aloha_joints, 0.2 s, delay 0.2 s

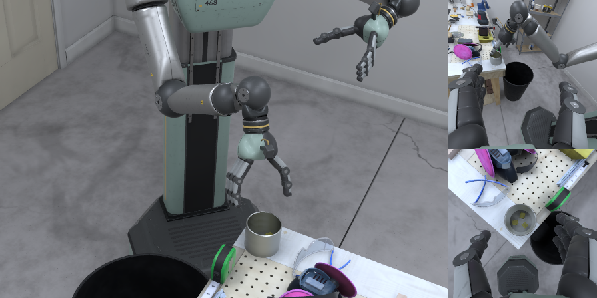R joints 37 -4 -13 91 -17 -101 119, 699 -107 1036, 46 -3 -89, 0 -100 3, 113, tips 0 -66 145, 23 64 147, 0 64 147, -23 64 147. L joints 11 63 17 131 -67 27 171, 444 193 1216, 29 -87 -40, -92 -36 13, 126, tips 0 76 145, 23 -74 147, 0 -74 147, -23 -74 147. Torso joints 802. Camera 1773 -617 2082, -74 28 -61, 32 95 5
[0.187, 1.103, 0.298, 2.280, -1.171, 0.475, 2.982, 1.00, 0.000, 0.076, 0.145, 0.023, -0.074, 0.147, 0.000, -0.074, 0.147, -0.023, -0.074, 0.147, 0.638, -0.068, -0.221, 1.582, -0.301, -1.763, 2.080, 0.89, 0.000, -0.066, 0.145, 0.023, 0.064, 0.147, 0.000, 0.064, 0.147, -0.023, 0.064, 0.147, 0.802]

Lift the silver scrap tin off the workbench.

[0.186, 1.102, 0.300, 2.281, -1.171, 0.475, 2.982, 1.00, 0.000, 0.076, 0.145, 0.023, -0.074, 0.147, 0.000, -0.074, 0.147, -0.023, -0.074, 0.147, 0.668, -0.108, -0.176, 1.506, -0.299, -1.774, 2.039, 0.89, 0.000, -0.067, 0.145, 0.023, 0.065, 0.146, 0.000, 0.065, 0.146, -0.023, 0.065, 0.146, 0.802]
